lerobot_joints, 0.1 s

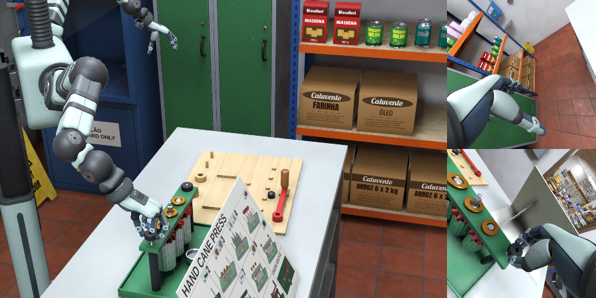R joints 162 56 -107 69 -70 -13 -20, 164 -734 180, 2 0 -100, 88 -48 2, 23, tips 13 21 104, 20 57 105, 5 57 105, -9 37 47. L joints 151 53 44 118 60 0 -31, 490 274 247, 0 0 -100, -100 0 0, 81, tips 13 10 103, 18 -89 104, 3 -89 105, -11 -90 102. Torso joints 786. Base. Camera -88 -1901 1013, 31 83 -47, 93 -36 -3
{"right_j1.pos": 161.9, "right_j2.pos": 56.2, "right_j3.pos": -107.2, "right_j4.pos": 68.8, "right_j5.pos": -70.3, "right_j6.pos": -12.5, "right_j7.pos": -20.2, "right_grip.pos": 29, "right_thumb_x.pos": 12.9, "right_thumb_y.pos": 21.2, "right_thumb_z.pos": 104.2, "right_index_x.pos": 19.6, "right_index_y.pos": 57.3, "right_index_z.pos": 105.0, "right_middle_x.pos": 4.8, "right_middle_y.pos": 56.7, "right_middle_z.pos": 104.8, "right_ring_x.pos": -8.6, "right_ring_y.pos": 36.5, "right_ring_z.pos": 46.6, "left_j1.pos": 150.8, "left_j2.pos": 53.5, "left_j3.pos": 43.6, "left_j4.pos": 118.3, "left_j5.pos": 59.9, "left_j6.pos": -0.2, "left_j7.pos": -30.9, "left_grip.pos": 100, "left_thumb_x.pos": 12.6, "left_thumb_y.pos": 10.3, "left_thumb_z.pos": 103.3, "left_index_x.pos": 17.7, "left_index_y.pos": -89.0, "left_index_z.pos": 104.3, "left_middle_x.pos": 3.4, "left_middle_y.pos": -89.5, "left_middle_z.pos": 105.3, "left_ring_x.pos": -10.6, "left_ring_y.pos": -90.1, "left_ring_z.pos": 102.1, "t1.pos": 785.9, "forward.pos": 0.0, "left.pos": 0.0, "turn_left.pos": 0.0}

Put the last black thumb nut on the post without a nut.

{"right_j1.pos": 161.0, "right_j2.pos": 56.0, "right_j3.pos": -106.5, "right_j4.pos": 70.0, "right_j5.pos": -69.4, "right_j6.pos": -11.7, "right_j7.pos": -20.3, "right_grip.pos": 11, "right_thumb_x.pos": 13.9, "right_thumb_y.pos": 34.8, "right_thumb_z.pos": 100.3, "right_index_x.pos": 18.7, "right_index_y.pos": 49.8, "right_index_z.pos": 103.2, "right_middle_x.pos": 5.4, "right_middle_y.pos": 50.2, "right_middle_z.pos": 102.7, "right_ring_x.pos": -8.6, "right_ring_y.pos": 36.6, "right_ring_z.pos": 46.5, "left_j1.pos": 150.7, "left_j2.pos": 53.5, "left_j3.pos": 43.6, "left_j4.pos": 118.3, "left_j5.pos": 59.9, "left_j6.pos": -0.2, "left_j7.pos": -30.9, "left_grip.pos": 100, "left_thumb_x.pos": 12.6, "left_thumb_y.pos": 10.3, "left_thumb_z.pos": 103.3, "left_index_x.pos": 17.7, "left_index_y.pos": -89.0, "left_index_z.pos": 104.3, "left_middle_x.pos": 3.4, "left_middle_y.pos": -89.5, "left_middle_z.pos": 105.3, "left_ring_x.pos": -10.6, "left_ring_y.pos": -90.1, "left_ring_z.pos": 102.1, "t1.pos": 785.9, "forward.pos": 0.0, "left.pos": 0.1, "turn_left.pos": 0.0}
